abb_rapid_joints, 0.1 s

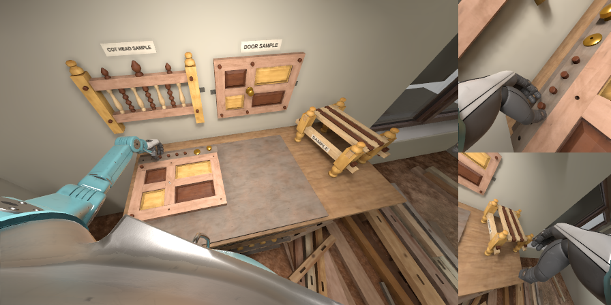R joints 120 87 -113 117 61 -56 45, 470 -426 417, 21 -2 -98, 97 -10 21, 58, tips 15 11 125, 21 84 126, 5 84 126. L joints 12 38 3 63 40 -44 -5, 456 550 66, 0 1 -100, -96 -27 0, 26, tips 15 -26 124, 24 -67 125, 6 -67 126. Torso joints 510. Base. Head 19 50. Camera 93 25 703, 61 21 -77, 33 -95 0
T_ROB_R: MoveAbsJ [119.9,86.6,-113.0,117.0,61.4,-56.1,45.1], vmax, fine, tool0;
T_ROB_R: g_MoveTo 58.3;
T_ROB_R: Set_thumb [15.5,10.6,124.5];
T_ROB_R: Set_index [21.3,83.7,125.6];
T_ROB_R: Set_middle [4.7,84.1,125.8];
T_ROB_L: MoveAbsJ [12.3,38.4,3.4,62.6,39.8,-44.2,-4.9], vmax, fine, tool0;
T_ROB_L: g_MoveTo 26.4;
T_ROB_L: Set_thumb [15.5,-26.0,124.4];
T_ROB_L: Set_index [24.2,-67.5,125.5];
T_ROB_L: Set_middle [5.9,-67.5,125.6];
Set_torso [510.3];
Set_base [0.0,0.0,0.0];
Set_head [19.1,50.1];

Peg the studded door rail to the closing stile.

T_ROB_R: g_MoveTo 58.5;
T_ROB_R: Set_thumb [15.5,10.8,124.5];
T_ROB_R: Set_index [21.3,84.3,125.6];
T_ROB_R: Set_middle [4.7,84.3,125.8];
T_ROB_L: MoveAbsJ [12.9,37.8,2.9,60.6,40.1,-42.8,-6.0], vmax, fine, tool0;
T_ROB_L: g_MoveTo 26.2;
T_ROB_L: Set_thumb [15.3,-25.4,124.4];
T_ROB_L: Set_index [24.1,-67.9,125.5];
T_ROB_L: Set_middle [5.9,-67.4,125.6];
Set_head [19.0,50.1];
